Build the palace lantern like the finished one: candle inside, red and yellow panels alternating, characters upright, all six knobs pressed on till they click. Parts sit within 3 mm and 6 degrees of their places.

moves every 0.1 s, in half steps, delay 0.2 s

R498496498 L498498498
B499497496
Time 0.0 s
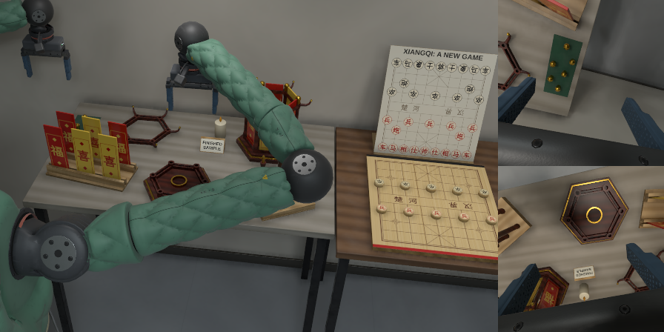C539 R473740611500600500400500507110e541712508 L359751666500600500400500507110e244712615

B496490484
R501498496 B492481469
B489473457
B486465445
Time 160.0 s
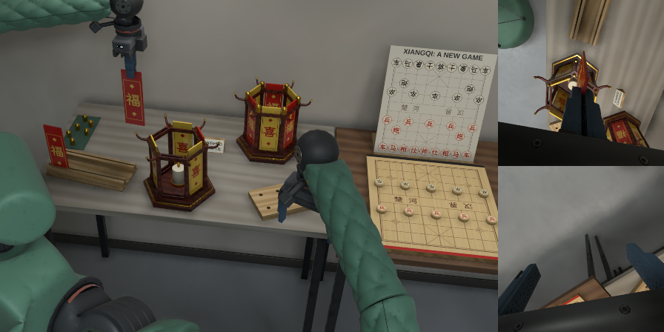C539 R544740497500600500414500551110e571722380 L433718615499600500522500598003e310687607

L573496434500494500500e581474500
L570514437498494500500e579482502
L561530444498494500500e570494504
L534538467e545506508
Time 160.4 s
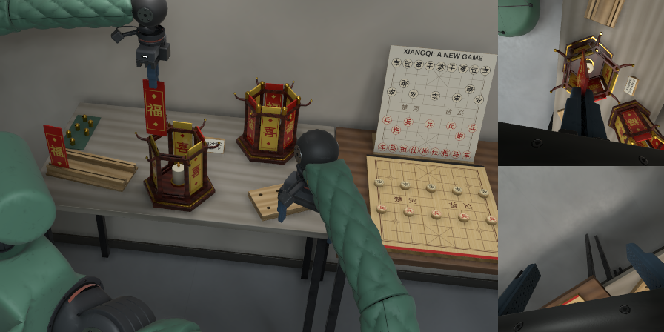C539 R544740497500600500414500551110e571722380 L450716601500600501517500599003e325680606

L508534487
L496520497
L494508499
hold
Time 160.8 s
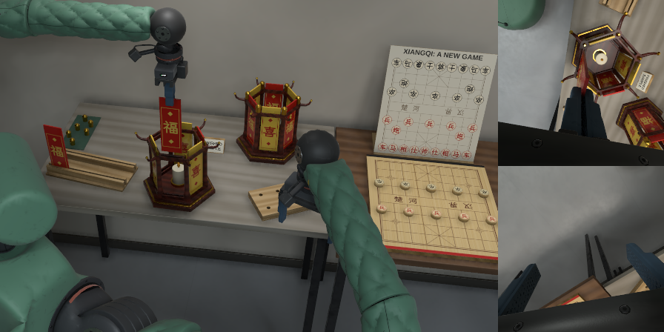C539 R544740497500600500414500551110e571722380 L460724593499600500514500599003e334679607

hold
hold
hold
hold
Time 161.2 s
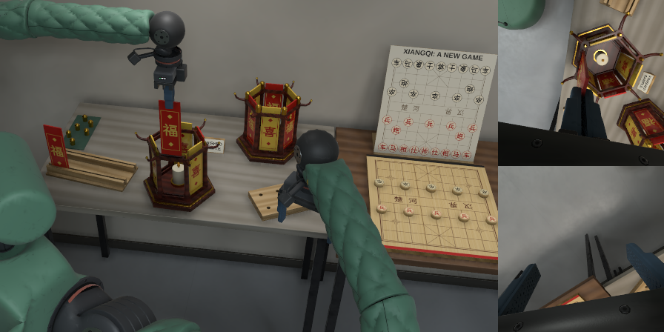C539 R544740497500600500414500551110e571722380 L459725593500600500514500599003e334680607

hold
hold
L496496499
hold
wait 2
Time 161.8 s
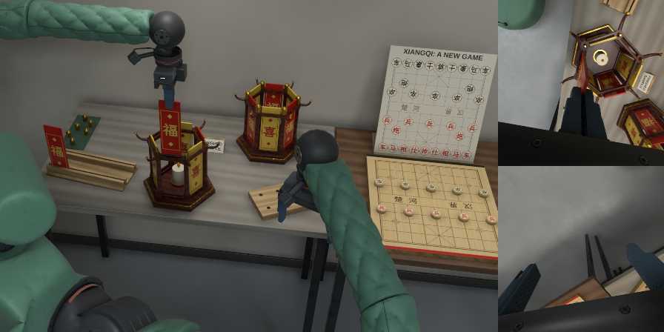C539 R544740497500600500414500551110e571722380 L459725593500600500514500599003e334680607

L496504499
L496512499500498498500
L496514499
L496512499
hold
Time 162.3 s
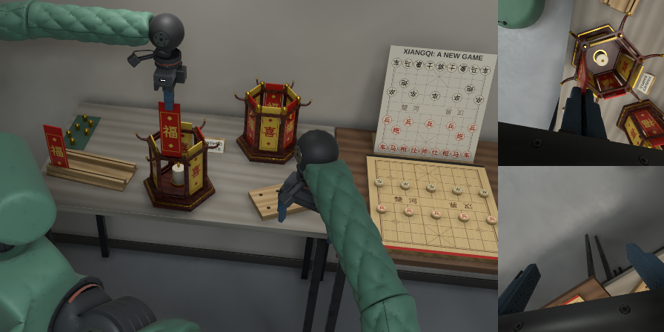C539 R544740497500600500414500551110e571722380 L459727593500600500514500599003e333681608

L498500498
hold
hold
hold
